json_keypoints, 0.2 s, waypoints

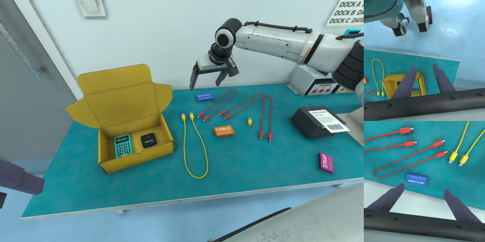R 653 -322 118, 43 -3 -90, 6 100 0, 115. L 316 197 232, 6 -14 -99, 0 99 -14, 50. Base. Head -20 46. Camera 146 -28 485, 65 -24 -72, -34 -94 0
{"right": {"points": [602.5, -318.7, 226.6, 649.4, -389.2, 118.1, 657.6, -254.9, 117.9]}, "left": {"points": [309.5, 213.8, 350.6, 316.1, 231.5, 227.1, 316.1, 162.6, 236.8]}, "base": [0.0, 0.0, 0.000], "head": [-0.350, 0.804]}

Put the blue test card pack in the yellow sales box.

{"right": {"points": [628.3, -340.3, 216.1, 681.4, -411.9, 111.0, 690.7, -277.1, 110.8]}, "left": {"points": [309.6, 213.8, 350.7, 316.2, 231.5, 227.2, 316.2, 162.6, 236.9]}, "base": [-0.2, 0.0, 0.000]}
